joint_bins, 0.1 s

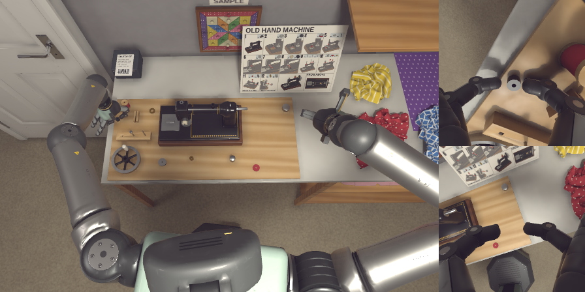R joints 139 57 -116 129 -75 -2 -101, 542 -269 377, 57 -1 -82, -13 -99 -9, 28, tips 0 -24 129, 23 99 133, 0 22 131, -23 101 131. L joints 85 42 -123 45 -60 22 -132, 608 513 12, 0 1 -100, 60 -80 -1, 25, tips 0 22 129, 23 -103 129, 0 -21 131, -23 -100 131. Torso joints 764. Base. Camera 113 -14 1199, 34 5 -94, 12 -99 -1

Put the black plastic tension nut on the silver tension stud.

128 128 128 128 128 128 128 57 128 128 128 128 128 128 128 128 128 128 128 128 128 128 128 128 128 128 128 42 128 126 128 128 128 128 128 130 128 128 129 129 128 128 128 128
